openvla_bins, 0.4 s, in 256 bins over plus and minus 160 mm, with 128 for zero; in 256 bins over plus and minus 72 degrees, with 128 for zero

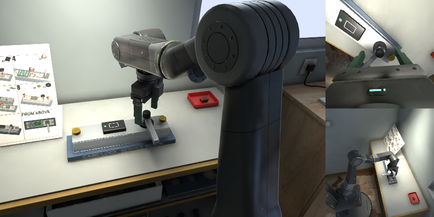R -51 12 793, -7 81 58, 45 -49 74, 90. Base. Camera 587, 7 -81 -58

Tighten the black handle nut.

135 126 113 127 136 133 208 128 128 128
